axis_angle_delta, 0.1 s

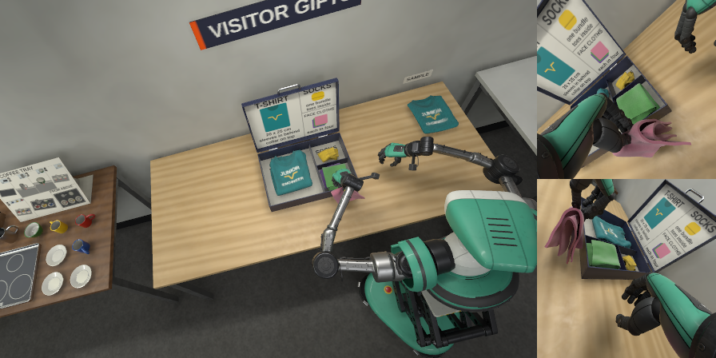R 554 75 945, 5 7 -100, 63 77 8, 29, tips 15 25 124, 20 69 125, 4 69 125, -13 69 122, -28 71 109. L 489 303 969, -8 2 -100, -100 2 8, 2, tips 4 -31 124, 21 -44 124, 2 -50 127, -13 -48 122, -28 -49 109. Base. Camera -97 583 2270, 48 4 -87, -21 -96 -16

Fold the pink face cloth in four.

right position: 0.0 0.0 0.0; gripper: 2.8; thumb: 0.0 0.0 0.0; index: 0.0 0.1 0.1; middle: 0.0 0.0 0.0; ring: 0.0 0.1 0.0; little: 0.0 0.0 0.0
left position: 0.2 0.2 -0.9; rotation: 0.64 0.74 -0.18 2.7; gripper: 0.0; thumb: 1.5 -3.9 -1.5; index: -0.2 1.4 -0.7; middle: 0.4 1.1 -0.6; ring: 0.0 0.1 0.0; little: 0.0 0.0 0.0
